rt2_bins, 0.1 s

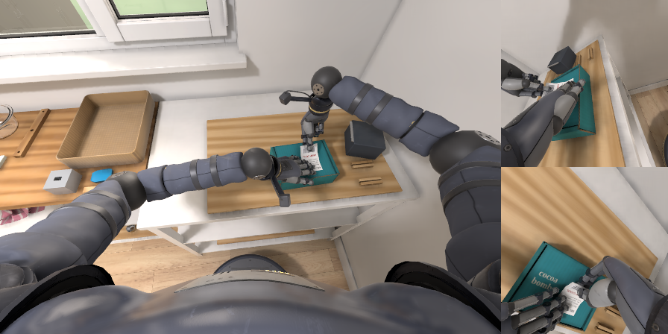R 512 -201 109, -61 -11 -78, 79 -1 -61, 0, tips 15 41 124, 24 51 125, 7 54 124, -10 43 56, -22 42 51. L 392 -118 62, 1 -1 -100, -45 89 -1, 31, tips 56 -104 75, 27 -143 96, 4 -155 100, -18 -145 97, -40 -122 86. Base. Camera 117 0 639, 51 0 -86, -1 -100 0

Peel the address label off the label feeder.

0 128 128 128 128 128 128 255 128 128 128 128 128 128 128 128 128 128 128 128 128 128 128 128 128 128 128 128 128 175 128 128 128 128 128 128 128 128 128 128 128 128 128 128 128 128 128 128
